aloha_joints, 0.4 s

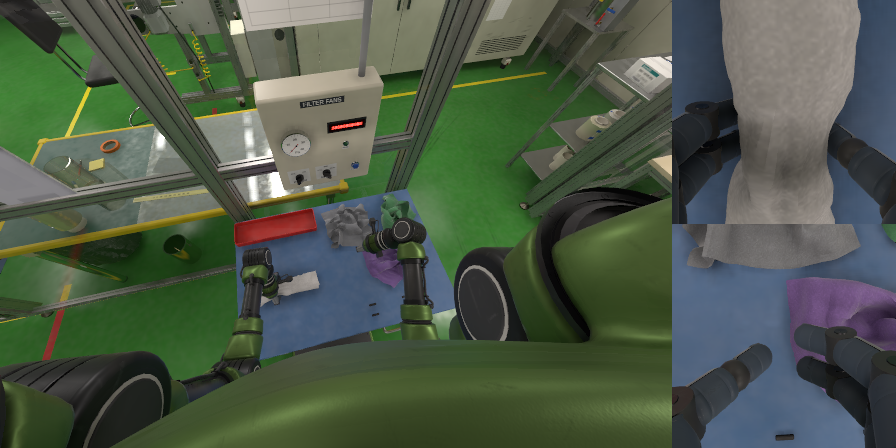R joints 14 -20 120 42 -95 76, 380 -211 971, 26 0 -97, 0 -100 0, 14, tips 0 -16 145, 12 15 146, -12 15 146. L joints -8 -7 87 7 -114 8, 345 167 826, 8 -4 -100, -100 0 -8, 42, tips 0 30 146, 12 -29 147, -12 -29 147. Torso joints 787. Base. Camera 94 -15 1773, 45 -11 -88, -23 -97 0
[-0.143, -0.131, 1.523, 0.121, -1.996, 0.142, 0.33, 0.000, 0.030, 0.146, 0.012, -0.029, 0.147, -0.012, -0.029, 0.147, 0.247, -0.355, 2.102, 0.741, -1.664, 1.331, 0.11, 0.000, -0.016, 0.145, 0.012, 0.015, 0.146, -0.012, 0.015, 0.146, 0.787, 0.000, 0.000, 0.000]

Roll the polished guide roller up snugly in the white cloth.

[-0.143, -0.131, 1.523, 0.121, -1.996, 0.142, 0.20, 0.000, -0.006, 0.129, 0.012, 0.000, 0.137, -0.012, 0.000, 0.137, 0.247, -0.356, 2.102, 0.741, -1.664, 1.331, 0.12, 0.000, -0.016, 0.145, 0.012, 0.015, 0.146, -0.012, 0.015, 0.146, 0.787, 0.000, 0.000, 0.000]
